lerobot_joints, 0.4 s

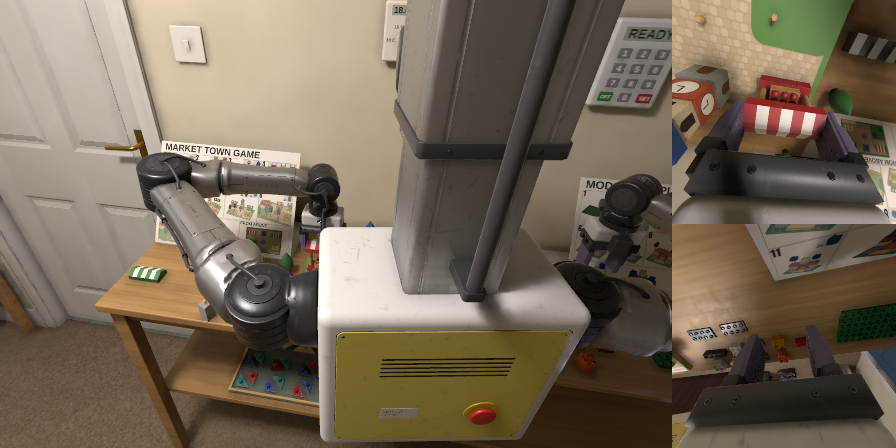R joints 100 103 -86 134 98 -101 42, 273 -468 148, 0 0 -100, -19 -98 0, 51. L joints 102 43 -99 129 -84 84 74, 390 149 110, 0 0 -100, 18 98 0, 83. Torso joints 424. Base. Camera -351 141 676, 83 -3 -56, -2 -100 1
{"right_j1.pos": 99.9, "right_j2.pos": 103.3, "right_j3.pos": -86.3, "right_j4.pos": 133.8, "right_j5.pos": 97.6, "right_j6.pos": -101.2, "right_j7.pos": 42.2, "right_grip.pos": 55, "left_j1.pos": 101.6, "left_j2.pos": 43.3, "left_j3.pos": -99.4, "left_j4.pos": 129.0, "left_j5.pos": -84.3, "left_j6.pos": 83.7, "left_j7.pos": 74.3, "left_grip.pos": 89, "t1.pos": 423.8, "forward.pos": 0.0, "left.pos": 0.0, "turn_left.pos": 0.0}

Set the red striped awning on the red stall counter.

{"right_j1.pos": 99.9, "right_j2.pos": 103.3, "right_j3.pos": -86.3, "right_j4.pos": 133.8, "right_j5.pos": 97.6, "right_j6.pos": -101.2, "right_j7.pos": 42.2, "right_grip.pos": 55, "left_j1.pos": 100.5, "left_j2.pos": 43.3, "left_j3.pos": -100.0, "left_j4.pos": 129.2, "left_j5.pos": -85.8, "left_j6.pos": 83.1, "left_j7.pos": 74.6, "left_grip.pos": 80, "t1.pos": 423.8, "forward.pos": 0.0, "left.pos": 0.0, "turn_left.pos": 0.0}
